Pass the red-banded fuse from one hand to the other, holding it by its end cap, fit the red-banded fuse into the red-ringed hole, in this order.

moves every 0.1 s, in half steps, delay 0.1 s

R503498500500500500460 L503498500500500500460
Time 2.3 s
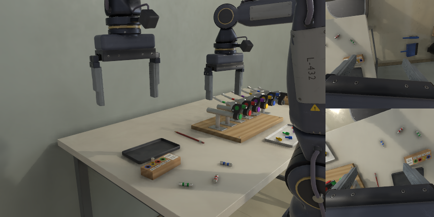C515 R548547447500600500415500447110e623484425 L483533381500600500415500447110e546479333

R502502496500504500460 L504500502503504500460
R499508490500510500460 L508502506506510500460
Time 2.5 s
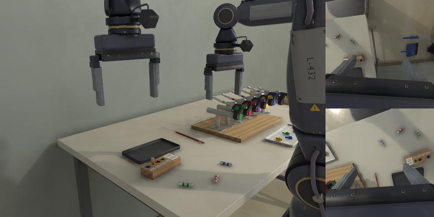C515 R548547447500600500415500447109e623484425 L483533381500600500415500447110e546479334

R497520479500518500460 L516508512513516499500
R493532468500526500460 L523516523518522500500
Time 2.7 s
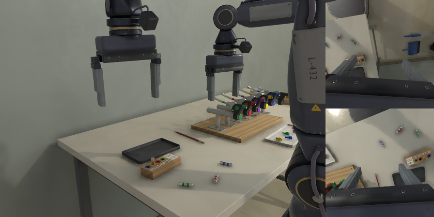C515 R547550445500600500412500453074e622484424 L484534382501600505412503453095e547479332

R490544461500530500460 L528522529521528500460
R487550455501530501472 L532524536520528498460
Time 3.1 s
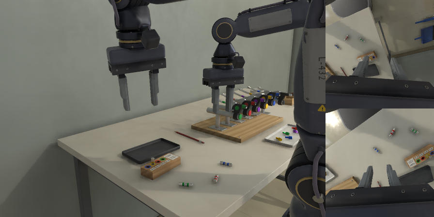C515 R544560436500600500403500474032e619484419 L490540390504598519404509473037e550478330

R487558455499530501500 L536526538521528500500
R487560455500532500500 L534526539521530500500
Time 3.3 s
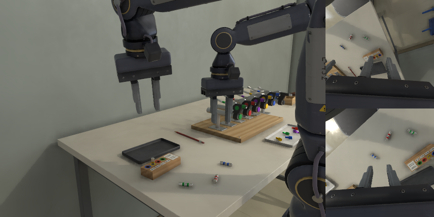C515 R542567431500600500401500485032e616485417 L494543394506596526402511484030e551478329

R487562455500532500500 L534528539521530500500
R488564460500530500500 L534528539520528498500
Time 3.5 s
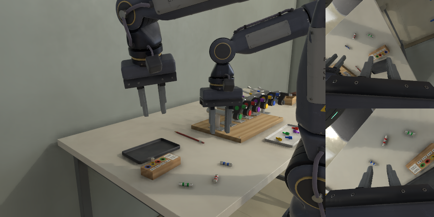C515 R540573426500600500400500497032e612486414 L497546398510594532401512495030e551478329

R489564464501530501500 L536526538521528497500
R492560470501530501500 L533524535523528499500
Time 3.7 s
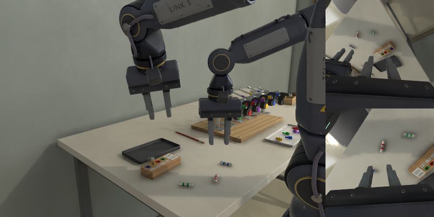C515 R539580422501600500400501508032e609488412 L501549402514592538401513507030e550478330

R496552477499530501500 L528522529521528500500
R498542486499528501500 L521516524518526500500
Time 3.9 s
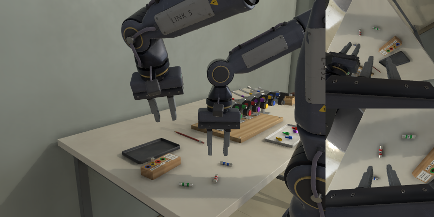C515 R538586420500600500402500519032e606490410 L504552405519588543402512518030e550478330

R499532493501524501500 L516510518516522500500
R502520496501516501500 L512506511511514501500
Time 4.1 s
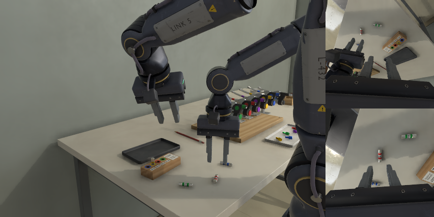C515 R538590419500600500404500528032e604491408 L505553407523586546404511527030e548478331

R503508497500508500500 L508502503507508499500
L506500500
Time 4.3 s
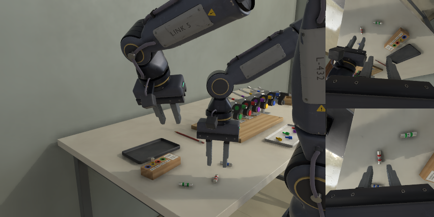C515 R538591419500600500405500531032e604491408 L506554408524584548405510530030e548478331

hold
hold
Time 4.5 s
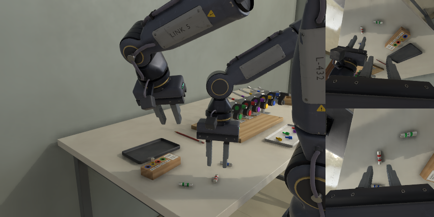C515 R538591419500600500405500531032e604492408 L506554408525584548405511531030e548478332

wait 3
R504498499 L504496499
hold
hold
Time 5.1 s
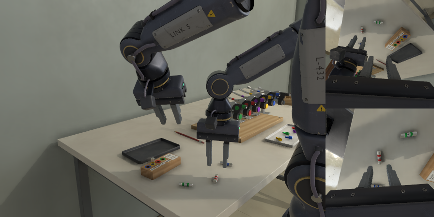C515 R538591419500600500405500531032e604491408 L506554408525584548405511530030e548478332

R503498500
hold
R503500500 L504498499
R503504500
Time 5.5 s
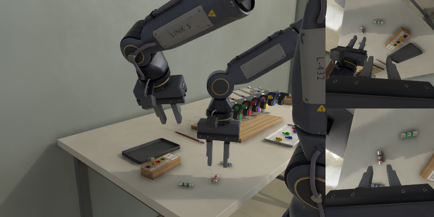C515 R538591419500600500405500531032e604491408 L506554408525584548405510531030e548478331

R503510500 L503498500
R500520500499502501500
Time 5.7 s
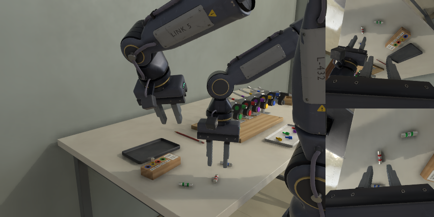C515 R538592419500600500405500531032e604492408 L506554408525584548405510531030e548478331

R500530500
R503532500
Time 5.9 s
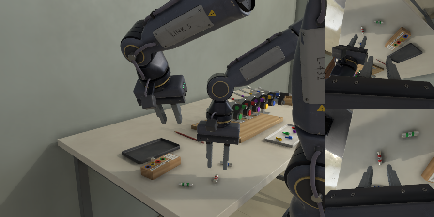C515 R538595419500600500405500532032e602493408 L506554408525584548405510531030e548478331

R503528500
R503520500
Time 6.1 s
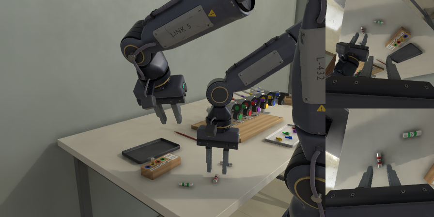C515 R538598419500600500405500532032e601494408 L506554408525584548405511531030e548478331

R501510499
hold
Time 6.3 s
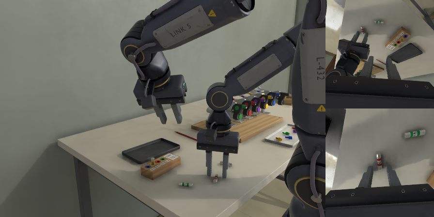C515 R538600419500600500405500532032e600495408 L506554408525584548405511531030e548478331

hold
R503498500500500500468
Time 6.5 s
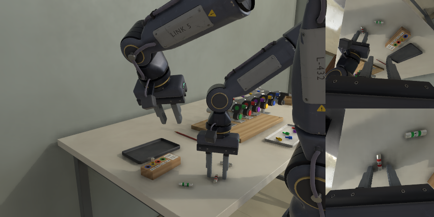C515 R538600419500600499405500532032e600495408 L506554408525584548405510531030e548478331

hold
hold
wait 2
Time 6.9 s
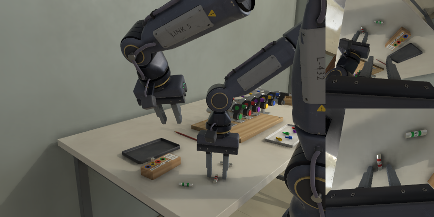C515 R538600419500600499405500532025e600495408 L506554408525584548405510531030e548478331

hold
hold
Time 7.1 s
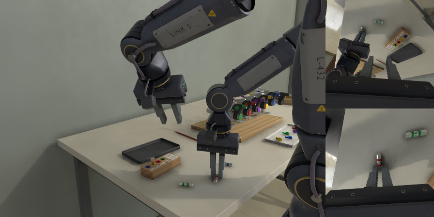C515 R538600419500600499405500532009e600495408 L506554408525584548405510531030e548478331

hold
R501492499
R500484500497500503500
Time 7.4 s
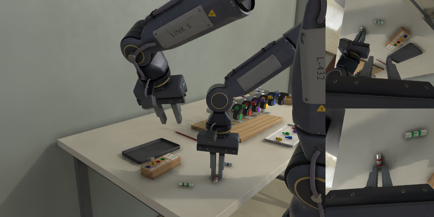C515 R538600419500600499405500532009e600495408 L506554408525584548405511531030e548478331

R499470501490504506500 L505500503503504500500
R496460504481510512500 L508500506506508500500
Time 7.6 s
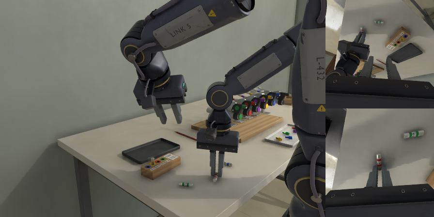C515 R538597419498600497406499533009e602493410 L506554408525584549406510532030e548478332

R490450509474512515500 L513504512508512501500
R484446512469514517500 L519506518510514499500
